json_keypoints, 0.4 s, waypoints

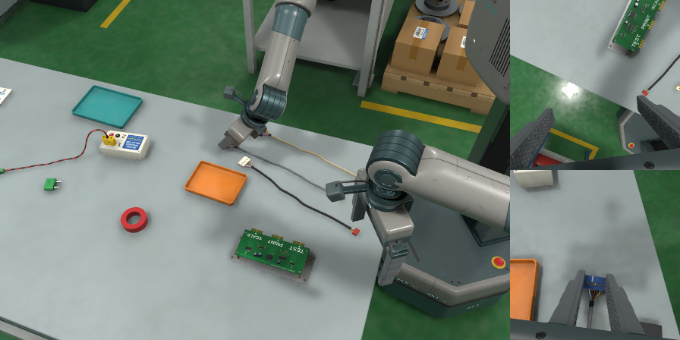R 786 -99 20, 38 -40 -84, -73 -69 0, 31. L 596 411 223, 0 0 -100, 0 -100 0, 128. Camera 873 809 1056, -10 -60 -79, -97 23 -5
{"right": {"points": [740.8, -51.7, 120.1, 804.5, -81.6, 19.6, 767.4, -116.8, 19.5]}, "left": {"points": [595.9, 411.0, 342.9, 595.7, 336.8, 223.1, 595.6, 484.8, 222.8]}}

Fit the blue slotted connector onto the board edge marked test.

{"right": {"points": [714.5, -34.6, 220.1, 766.4, -75.7, 119.5, 751.8, -89.4, 119.6]}, "left": {"points": [595.5, 410.7, 343.4, 595.4, 336.6, 223.5, 595.3, 484.6, 223.3]}}
